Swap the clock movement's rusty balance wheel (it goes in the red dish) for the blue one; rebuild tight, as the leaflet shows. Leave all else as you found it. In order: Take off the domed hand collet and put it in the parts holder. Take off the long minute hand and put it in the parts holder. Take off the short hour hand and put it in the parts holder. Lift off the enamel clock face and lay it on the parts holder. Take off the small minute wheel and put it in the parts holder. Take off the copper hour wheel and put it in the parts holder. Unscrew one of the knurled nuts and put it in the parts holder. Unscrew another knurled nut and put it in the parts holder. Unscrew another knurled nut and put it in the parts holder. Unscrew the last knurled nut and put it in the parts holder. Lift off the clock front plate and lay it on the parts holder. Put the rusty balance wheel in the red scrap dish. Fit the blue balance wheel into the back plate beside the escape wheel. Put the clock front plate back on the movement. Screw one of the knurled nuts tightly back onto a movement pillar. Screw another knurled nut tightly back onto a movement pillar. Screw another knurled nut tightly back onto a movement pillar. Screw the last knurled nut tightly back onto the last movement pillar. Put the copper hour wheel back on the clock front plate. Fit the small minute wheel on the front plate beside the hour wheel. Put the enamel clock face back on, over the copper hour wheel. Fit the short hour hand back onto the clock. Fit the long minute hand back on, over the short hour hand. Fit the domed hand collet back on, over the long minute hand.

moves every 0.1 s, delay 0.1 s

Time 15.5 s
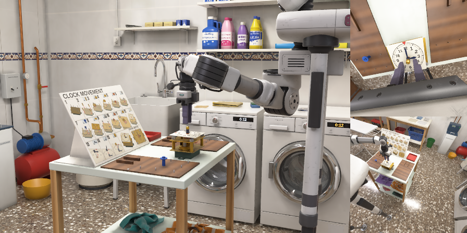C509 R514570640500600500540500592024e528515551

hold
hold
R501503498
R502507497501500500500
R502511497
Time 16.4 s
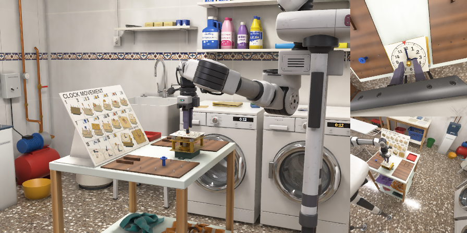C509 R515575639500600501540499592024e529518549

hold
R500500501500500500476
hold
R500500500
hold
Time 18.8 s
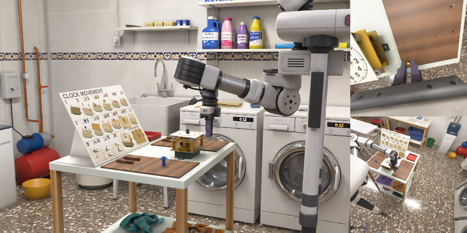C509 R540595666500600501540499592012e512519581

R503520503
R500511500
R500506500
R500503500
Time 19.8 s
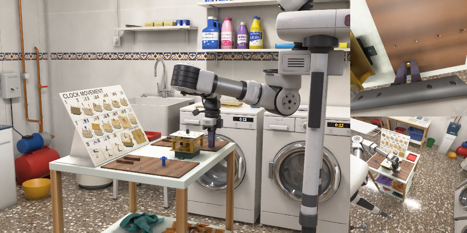C509 R541601666500600501540499592022e511522583

hold
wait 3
R500494500
R500485500
R498469499
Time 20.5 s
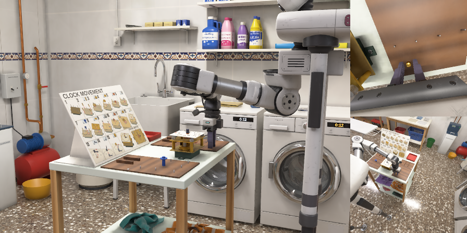C509 R541599666500600501540499592024e511520583

R495456495
R485448485
R475449473
R465461463
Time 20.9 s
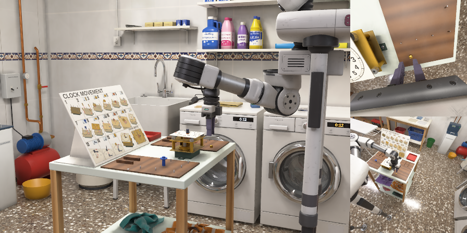C509 R537582662499600501540499592024e517513572

R459476457
R458490456
R461498459499499499500
R471501470
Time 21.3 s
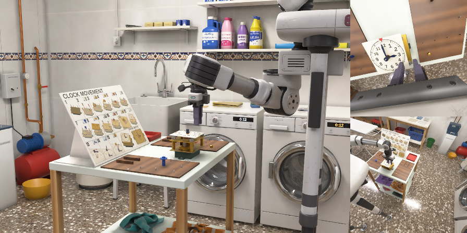C509 R521573646500600502540499592024e526516553

R482501481
R492500491
R497501497
R499506500
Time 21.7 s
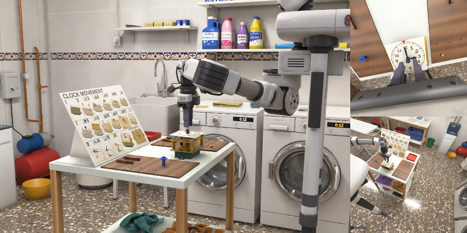C509 R515573639500600501539499592024e529518549

R500510500e500499500
R500510500
R500507500500500501476
R500504500
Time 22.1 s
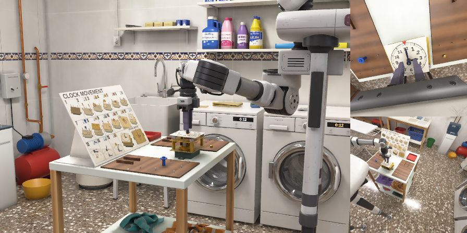C509 R514577639500600501539499592024e528518549

R500502500
hold
hold
hold
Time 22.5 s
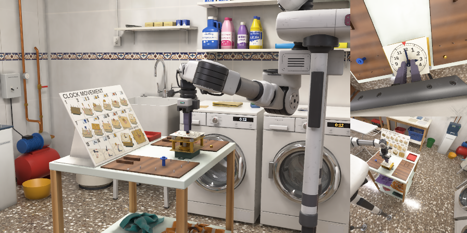C509 R515577639499600501539499592011e528518549

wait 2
R500497499
R500493499
R500487500
R501484500
R503486503
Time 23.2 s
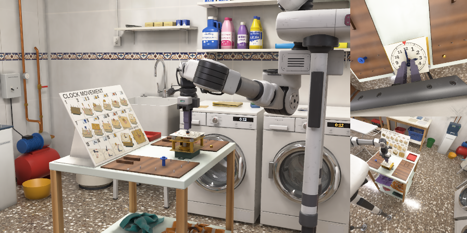C509 R515574639499600501539499592011e529517549

R508492508
R517497518
R527500526
R534501533
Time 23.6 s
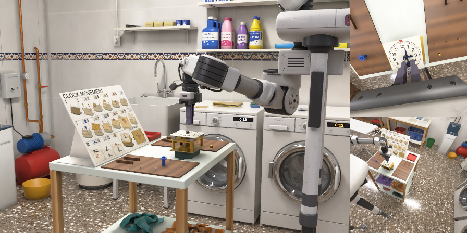C509 R519571643499600501539500592011e526514555

R537504536
R539514537e474510543
R539526537e473516549
R538538537501501500500e476515552
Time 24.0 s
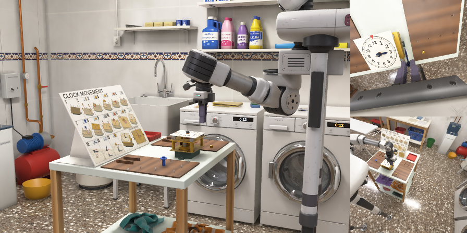C509 R536577660499600500539500592011e516515572

R535544534
R529545527
R520542519
R510533510
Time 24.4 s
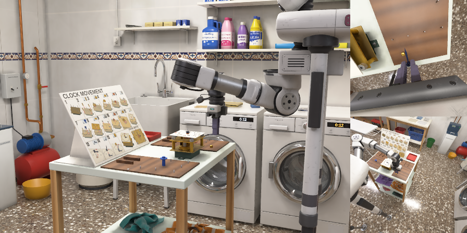C509 R548592671499600501540500592011e509520591

R504522504
R501512501
R500506500
hold
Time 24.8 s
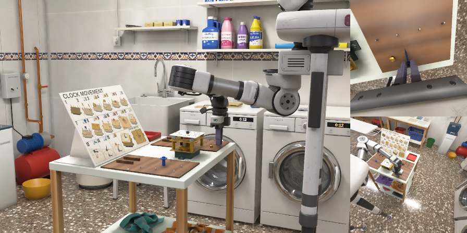C509 R549601673500600501540499592011e508523594

R500501500
R500500500
hold
R500500500500500500513
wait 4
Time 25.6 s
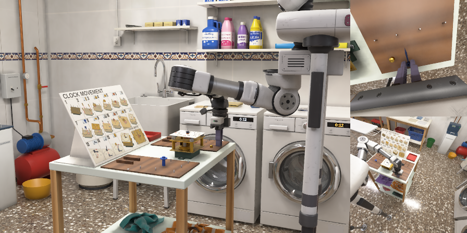C509 R549601673499600501540499592022e508523594

hold
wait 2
R500495500
R499487500
R498473498500497500500
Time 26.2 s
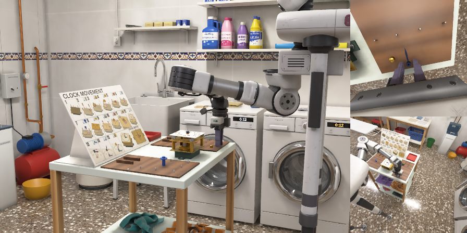C509 R549600673500600501540499592024e509522594

R494460495500493500500
R485451486500481500500
R475448476500468500500e515480456
R466450467500457499500e517492447
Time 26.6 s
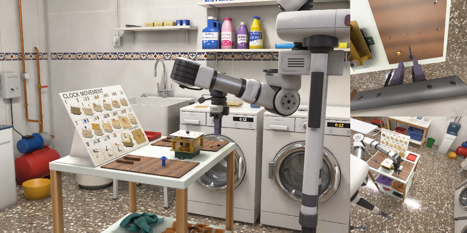C509 R545583669499600501523499597024e513513582

R461456462500451499500e521493445
R459470461500448499500
R459484460500448499500e524498453
R460495461500449499500e520509459
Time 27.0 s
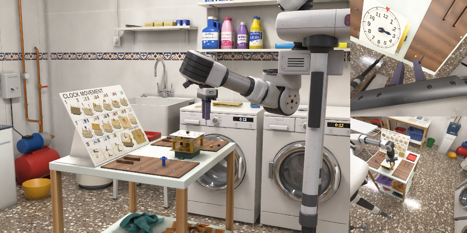C509 R530567654499600501456499590024e523511561

R462500464500452500500e520505466
R470503472499463500500e517499476
R480506480499475500500
R489517490500487500500
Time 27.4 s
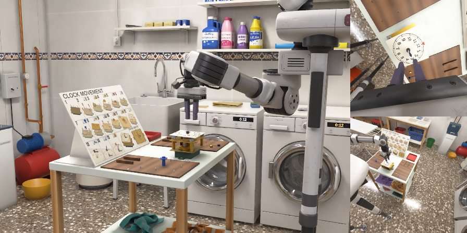C509 R516567640500600501413500549024e530513550

R495526496500495501500
R500527499
R501520500
R500513500500500500500
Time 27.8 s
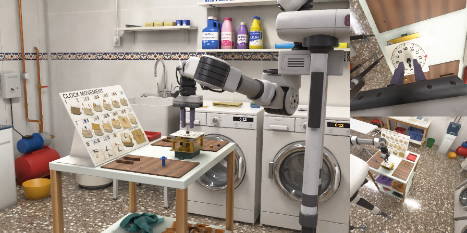C509 R515577639499600501409499542024e529516549

R500508500500500500476
hold
hold
hold
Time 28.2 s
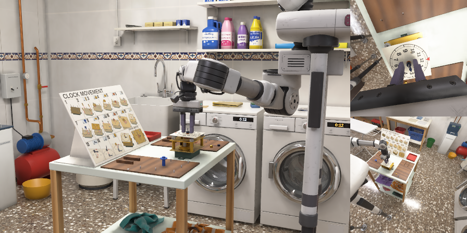C509 R515580639500600501409499542015e529517549

hold
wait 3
R500497500
R500493500
R500487500
